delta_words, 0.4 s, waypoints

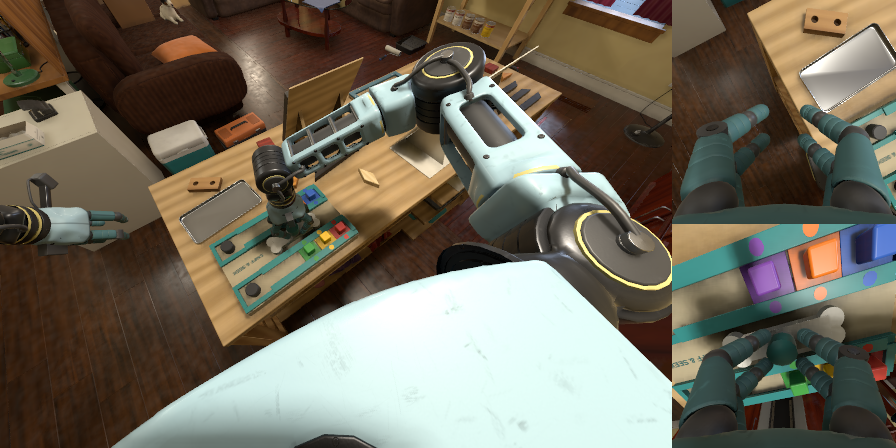R -115 531 282, 0 100 0, 93 0 38, 26, tips 18 -21 131, 19 21 131, -19 21 131, -19 -20 131. L -494 436 226, -7 90 42, 99 0 17, 32, tips 19 24 131, 19 -23 131, -19 -24 131, -19 24 131. Base. Camera 601, 0 88 48, 100 0 0

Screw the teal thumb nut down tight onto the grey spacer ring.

R right 0 tipaway 0 close 11t501503500i500493500m500491500r500506500 L right 0 tipaway 0 open 1t500500500i500500500m500499500r500501500 B500500500
